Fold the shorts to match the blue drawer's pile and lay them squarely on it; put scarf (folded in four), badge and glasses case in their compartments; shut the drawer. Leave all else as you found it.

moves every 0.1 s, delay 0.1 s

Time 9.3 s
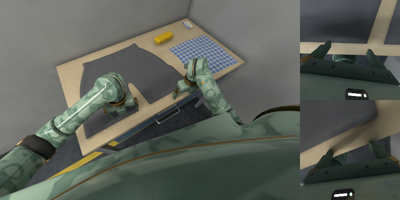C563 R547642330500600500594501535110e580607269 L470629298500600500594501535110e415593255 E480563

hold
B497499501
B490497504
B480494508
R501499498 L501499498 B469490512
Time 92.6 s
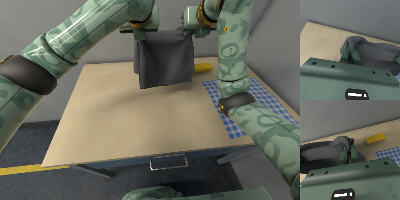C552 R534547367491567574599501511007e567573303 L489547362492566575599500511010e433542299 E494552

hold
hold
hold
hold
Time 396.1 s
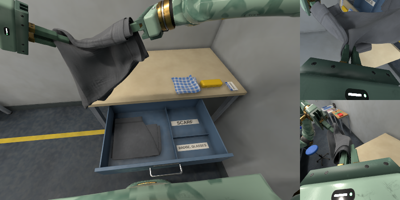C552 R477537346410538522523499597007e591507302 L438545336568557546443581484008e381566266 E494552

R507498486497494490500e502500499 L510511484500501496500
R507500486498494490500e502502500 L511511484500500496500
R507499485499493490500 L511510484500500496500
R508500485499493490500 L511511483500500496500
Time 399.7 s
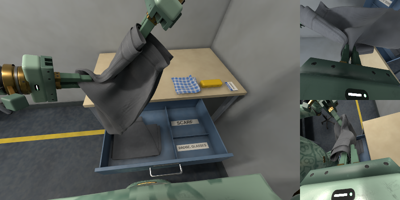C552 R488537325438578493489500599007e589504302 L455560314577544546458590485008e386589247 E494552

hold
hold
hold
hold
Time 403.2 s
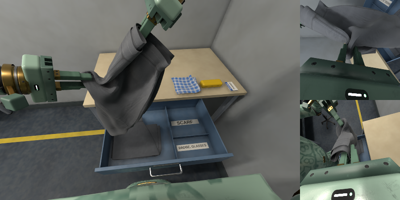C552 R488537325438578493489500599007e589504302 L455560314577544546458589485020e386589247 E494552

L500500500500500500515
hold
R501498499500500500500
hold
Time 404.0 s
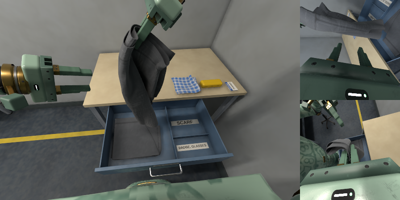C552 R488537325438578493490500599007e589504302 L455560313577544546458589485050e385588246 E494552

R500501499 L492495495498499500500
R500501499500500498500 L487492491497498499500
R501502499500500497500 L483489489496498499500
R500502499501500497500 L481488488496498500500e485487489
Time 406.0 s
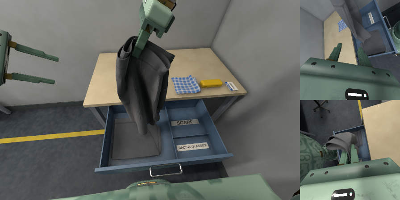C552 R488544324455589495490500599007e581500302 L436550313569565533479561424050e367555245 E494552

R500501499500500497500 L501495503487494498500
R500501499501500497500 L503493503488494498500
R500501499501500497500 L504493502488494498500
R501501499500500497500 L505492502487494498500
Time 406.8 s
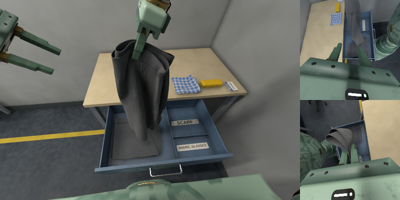C552 R488546324463593496490501599007e577497302 L438545315567572518497527404050e370547257 E494552

R500500499501500497500 L505492501488494498500
R500500499 L505491502487494498500
R500500499500500498500 L505492502488495498500
R501501500500500497500 L504494501490496499500
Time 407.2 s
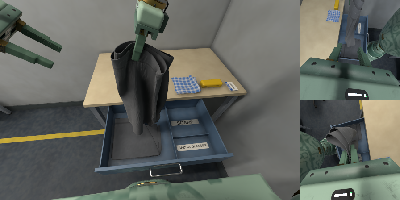C552 R488547324466594497490500599007e575497302 L440541316568573511507509401050e372543261 E494552

L502495500493497500500
L501497500497498500500
hold
hold
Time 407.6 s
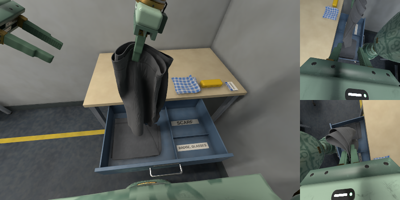C552 R488547324469595497490500599007e574496302 L441540317568573507511500401050e373541263 E494552

R500499499 L500499499
hold
hold
hold
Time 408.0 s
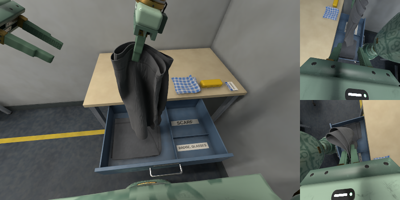C552 R488547324469595497490500599007e574496302 L441540317568573508511500401050e372541263 E494552

hold
hold
hold
hold
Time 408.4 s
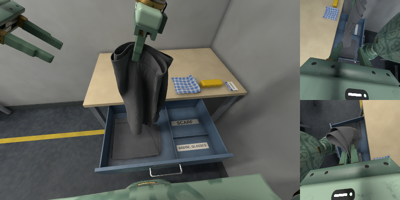C552 R488547324469595497490500599007e574496302 L441540317568573508511501401050e372541263 E494552

hold
hold
hold
hold
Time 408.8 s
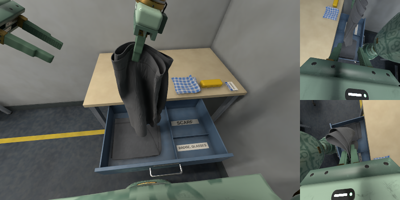C552 R488547324469595497490500599007e574496302 L441540317568573508511501401050e372541263 E494552

hold
hold
hold
hold
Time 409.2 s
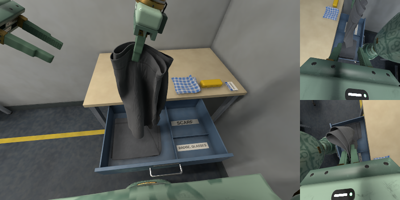C552 R488547324469595497490500599007e574496302 L441540317568573508511501401050e372541263 E494552

hold
hold
hold
hold
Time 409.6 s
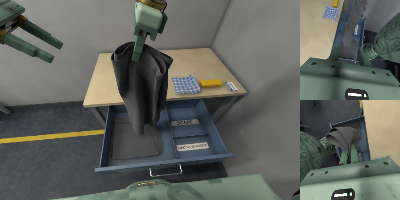C552 R488547324469595497490500599007e574496302 L441540317568573508511501401050e372541263 E494552

hold
hold
hold
hold
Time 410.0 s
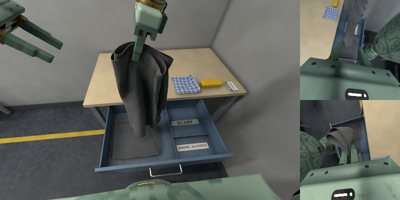C552 R488547324469595497490500599007e574496302 L441540317568573508511501401050e372541263 E494552

hold
hold
hold
hold
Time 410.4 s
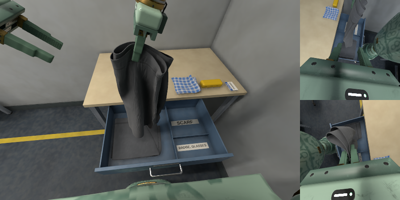C552 R488547324469595497490500599007e574496302 L441540317568573508511501401050e372541263 E494552

hold
hold
hold
hold
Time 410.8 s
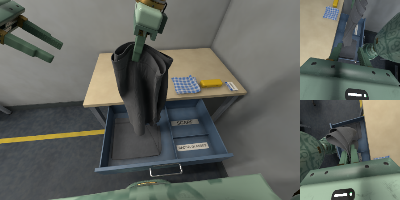C552 R488547324469595497490500599007e574496302 L441540317568573508511501401050e372541263 E494552

hold
hold
hold
hold
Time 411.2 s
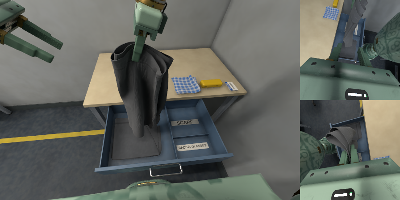C552 R488547324469595497490500599007e574496302 L441540317568573508511501401050e372541263 E494552

hold
hold
hold
hold
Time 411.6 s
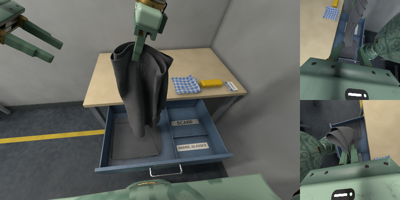C552 R488547324469595497490500599007e574496302 L441540317568573508511501401050e372541263 E494552

hold
hold
hold
hold
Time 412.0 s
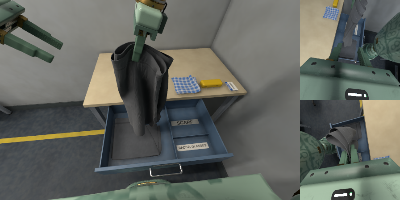C552 R488547324469595497490500599007e574496302 L441540317568573508511501401050e372541263 E494552

hold
hold
hold
hold
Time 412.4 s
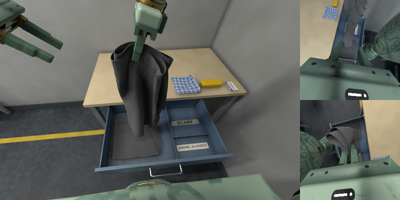C552 R488547324469595497490500599007e574496302 L441540317568573508511501401050e372541263 E494552

hold
hold
hold
hold
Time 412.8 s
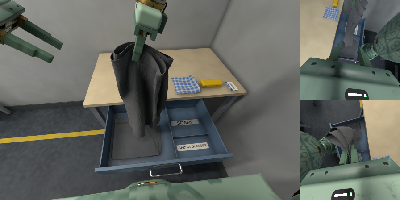C552 R488547324469595497490500599007e574496302 L441540317568573508511501401050e372541263 E494552

hold
hold
hold
hold
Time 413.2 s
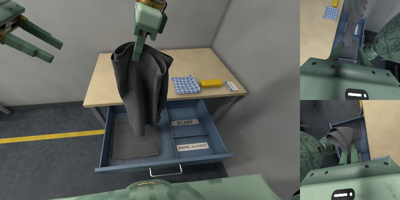C552 R488547324469595497490500599007e574496302 L441540317568573508511501401050e372541263 E494552

hold
hold
hold
hold
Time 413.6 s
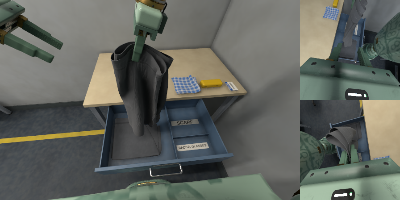C552 R488547324469595497490500599007e574496302 L441540317568573508511501401050e372541263 E494552

hold
hold
hold
hold
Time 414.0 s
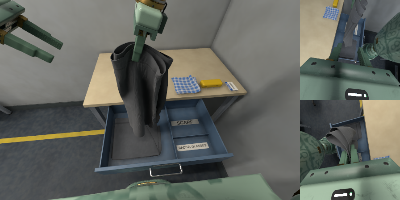C552 R488547324469595497490500599007e574496302 L441540317568573508511501401050e372541263 E494552

hold
hold
hold
hold
R500499499500501498500 L503499499
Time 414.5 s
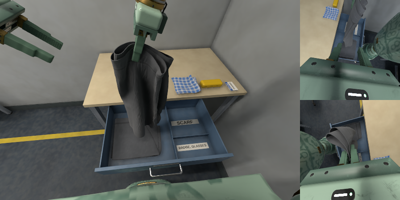C552 R488547324469595497490500599007e574496302 L441540317568573508511501401050e372541263 E494552

R500499499500502497500 L506499500500500499500
R500499499500503496500 L509499500
R500499500500504495500 L512498500500500499500
R500499500500505494500 L513497500
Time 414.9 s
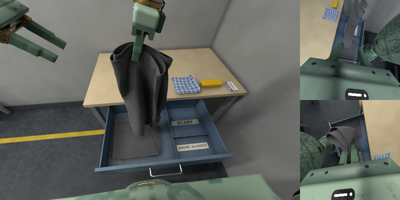C552 R488547324474597498494501600007e571494301 L445539317568573508511500401050e374542265 E494552

R500500499500505494500 L513498501500500499500
R500500499500505494500e490498500 L512498501
R500499500500505494500 L512498500500500499500
R501500500500505494500 L512498500
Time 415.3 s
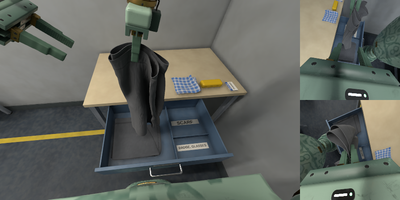C552 R488548324483599499502501600007e566493301 L450539318569572507511500401050e376542268 E494552

R500499499500505494500 L512498501500500499500
R500499499500505494500 L512498500
R500500499500504494500e490500500 L512498500500500499500
R500499499499505495500 L512498501500500498500
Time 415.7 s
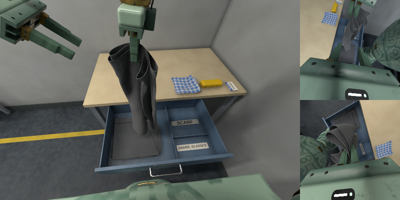C552 R488548325492600500509501600007e561491300 L455538318570571507511500401050e378542271 E494552

R500500499499505494500e490502501 L513498501
R500499499500505494500 L513497500
R500499499500504494500e490501500 L512497500
R500499499500504495500 L510498500500500499500
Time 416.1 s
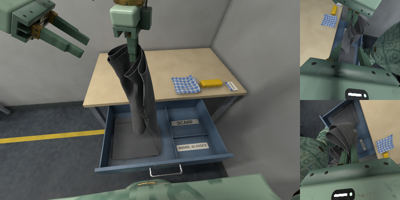C552 R488548324500600500516500599007e557491300 L460537319571570507510500401050e380542274 E494552

R500500499500503496500e494504502 L507499500
L504499500
hold
hold
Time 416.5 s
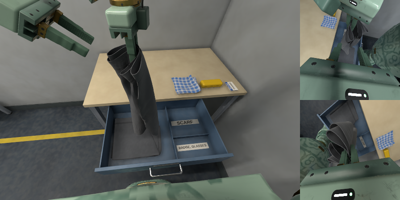C552 R488548324503600500519500598007e555492300 L462537319571570507511499401050e381542275 E494552

hold
hold
hold
hold
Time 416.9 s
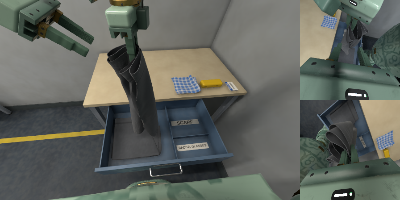C552 R488548324503600500519500598007e555492300 L462537319571570507511500401050e381542275 E494552

hold
hold
hold
hold
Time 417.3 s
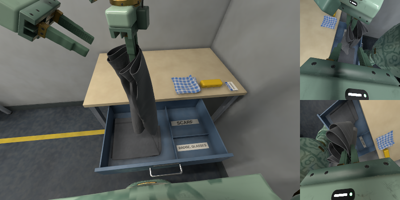C552 R488548324503600500519500598007e555492300 L462537319571570507511499401050e381542275 E494552

hold
hold
hold
hold
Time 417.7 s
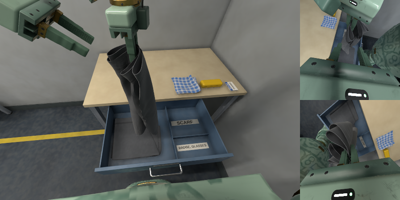C552 R488548324503600500519500598007e555492300 L462537319571570507511500401050e381542275 E494552

hold
hold
hold
hold
